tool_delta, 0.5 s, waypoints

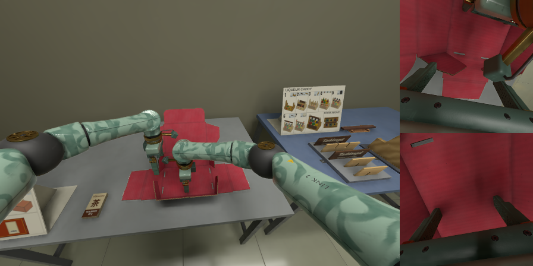R -65 589 348, -1 100 0, -9 0 100, 100. L -187 495 379, 1 99 -16, 9 -16 -98, 110. Base. Camera 604, 0 65 76, 100 0 0

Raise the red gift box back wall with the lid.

R500499512500500500500 L497549515491500500500 B500500500
